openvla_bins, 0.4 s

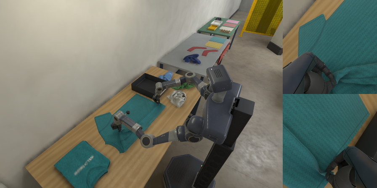R 187 96 1676, 50 73 47, -72 6 69, 0, tips 13 44 122, 17 56 125, 7 45 63, -10 43 56, -22 42 51. L -192 320 1389, 22 87 45, 67 21 -72, 0, tips 16 -41 122, 16 -54 124, 7 -45 63, -10 -43 56, -22 -42 51. Base. Camera 1987, 0 -77 -64

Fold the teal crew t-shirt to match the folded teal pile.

128 132 132 128 129 126 0 128 128 128 128 128 128 128 128 128 128 128 128 128 128 128 127 138 137 125 127 127 0 128 128 128 128 128 128 128 128 128 128 128 128 128 128 128 128 128 128
